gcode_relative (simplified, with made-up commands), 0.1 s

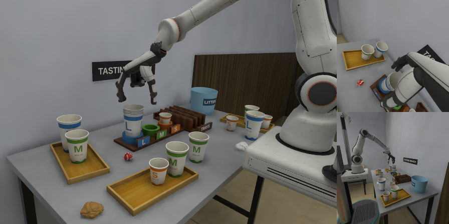R 628 222 1023, -6 -2 -100, 92 39 -6, 115, tips 21 -3 177, 34 133 178, 9 133 178, -14 58 93, -30 56 84. Base. Camera -40 828 1271, 61 -73 -31, -75 -65 7

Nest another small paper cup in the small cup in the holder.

G91 G1 X-20.6 Y9.2 Z-3.4 A0.1 B-0.2 C-0.5 S113.5
M100 (little) -0.4 -1.1 0.7
